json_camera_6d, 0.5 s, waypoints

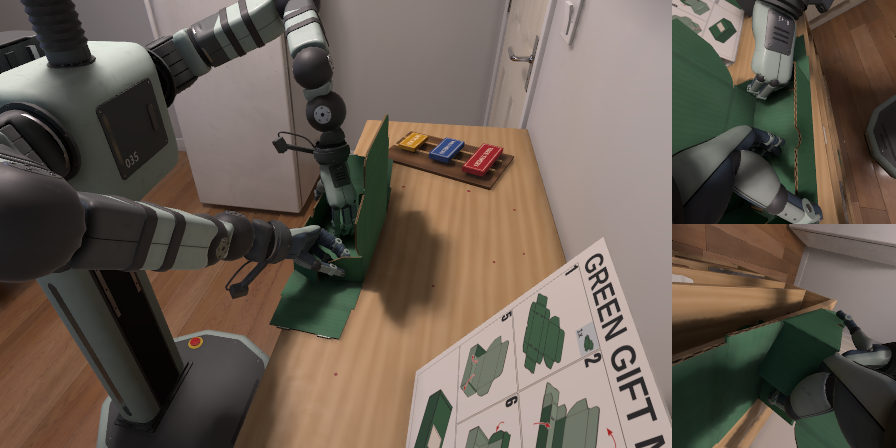R 7 75 719, 83 54 12, 19 -47 86, 0, tips 13 33 104, 17 42 106, 3 42 104, -10 40 103. L -14 -17 835, -17 56 81, -45 -78 44, 79, tips 13 7 103, 18 -87 105, 3 -81 106, -10 -90 102. Base. Camera 1399, -4 -80 -60
{"right": {"position": [0.007, 0.075, 0.719], "rotation": [-0.521, 0.696, 0.494, 0.187, -0.472, 0.862], "gripper": 0.000, "thumb": [0.013, 0.033, 0.104], "index": [0.017, 0.042, 0.106], "middle": [0.003, 0.042, 0.104], "ring": [-0.010, 0.040, 0.103]}, "left": {"position": [-0.014, -0.017, 0.835], "rotation": [-0.878, 0.291, -0.380, -0.448, -0.778, 0.441], "gripper": 0.079, "thumb": [0.013, 0.007, 0.103], "index": [0.018, -0.087, 0.105], "middle": [0.003, -0.081, 0.106], "ring": [-0.010, -0.090, 0.102]}, "base": [0.000, 0.000, 0.000]}

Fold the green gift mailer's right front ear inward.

{"right": {"position": [0.006, 0.081, 0.722], "rotation": [-0.500, 0.714, 0.490, 0.195, -0.458, 0.867], "gripper": 0.000, "thumb": [0.019, 0.069, 0.081], "index": [0.015, 0.018, 0.091], "middle": [0.005, 0.033, 0.099], "ring": [-0.009, 0.034, 0.099]}, "left": {"position": [-0.016, -0.014, 0.844], "rotation": [-0.878, 0.286, -0.385, -0.441, -0.795, 0.416], "gripper": 0.081, "thumb": [0.012, 0.005, 0.104], "index": [0.018, -0.088, 0.104], "middle": [0.003, -0.089, 0.106], "ring": [-0.010, -0.090, 0.103]}, "base": [0.000, 0.000, 0.000]}
